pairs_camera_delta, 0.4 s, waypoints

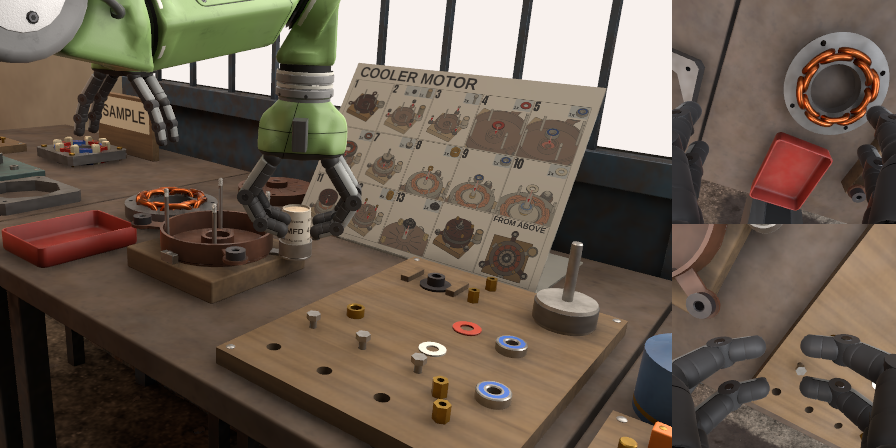R -40 11 701, -5 95 31, 100 6 -1, 24, tips 18 -20 131, 18 20 131, -18 20 131, -18 -20 131. L -339 -150 1019, -6 95 30, 96 13 -25, 126, tips 18 74 147, 18 -74 147, -18 -74 147, -18 74 147. Base. Camera 307, 6 -95 -30

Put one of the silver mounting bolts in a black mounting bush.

R: position x=+7 y=+54 z=-59 rotation rx=-2.6 ry=+33.3 rz=+10.6 grip=-1 thumb thumb_x=+0 thumb_y=+0 thumb_z=+0 index index_x=+0 index_y=+0 index_z=+0 middle middle_x=+0 middle_y=+0 middle_z=+0 ring ring_x=+0 ring_y=+0 ring_z=+0 | L: position x=+0 y=+0 z=+0 rotation rx=+0.1 ry=+0.0 rz=+0.0 | base forward=+0 left=+0 turn_left=+0.0
